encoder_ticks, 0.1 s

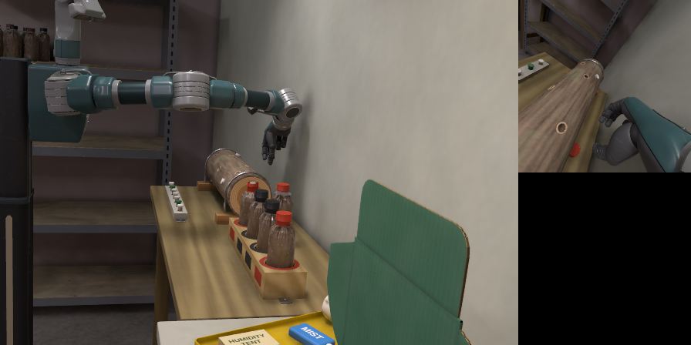R joints 97 21 -106 47 -36 69 109, 675 -44 174, -2 8 -100, 7 99 7, 37, tips 15 21 125, 24 73 126, 7 73 125, -10 40 66, -21 39 60. Torso joints 735. Base. Camera 201 -1799 489, 24 95 -20, 97 -23 7
3155,2292,838,2580,1634,2834,3287,37,15,21,125,24,73,126,7,73,125,-10,40,66,-21,39,60,735,0,0,2048

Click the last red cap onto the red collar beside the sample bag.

3145,2294,838,2582,1632,2825,3279,37,15,21,125,24,73,126,6,74,125,-10,40,66,-21,39,60,735,0,0,2048
